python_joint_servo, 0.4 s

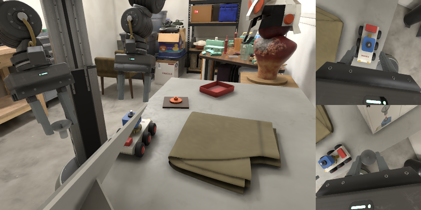R joints 53 21 -53 66 -66 -42 -92, 653 -190 160, 33 12 -94, 32 -95 0, 42. L joints 70 10 -99 73 -51 -19 -84, 583 18 146, 23 -27 -94, -76 -65 0, 68. Torso joints 934. Base. Camera 1083 -215 373, -76 49 -42, 55 84 -3
right.servo_j([0.920, 0.371, -0.919, 1.151, -1.159, -0.735, -1.613])
right.gripper.move(0.042)
left.servo_j([1.223, 0.176, -1.722, 1.270, -0.894, -0.323, -1.471])
left.gripper.move(0.068)
torso.move(0.934)
base.move(0.000, 0.000, 0.000)

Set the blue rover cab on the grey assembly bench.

right.servo_j([0.920, 0.371, -0.919, 1.153, -1.160, -0.737, -1.611])
right.gripper.move(0.032)
left.servo_j([1.152, 0.089, -1.765, 1.052, -0.791, -0.264, -1.584])
